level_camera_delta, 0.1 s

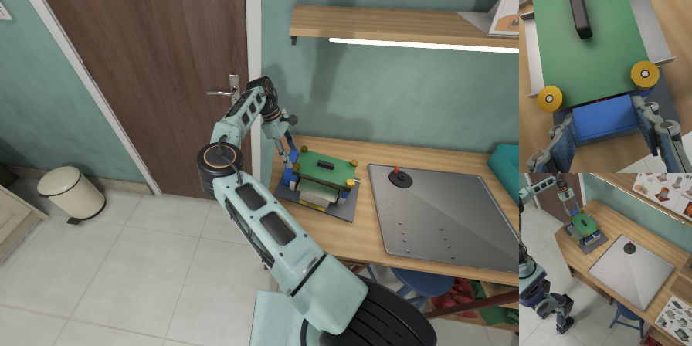R 123 603 584, 43 88 -18, -39 0 -92, 61. Base. Camera 735, 0 77 64, 100 0 0

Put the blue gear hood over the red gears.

R500501500500500500515
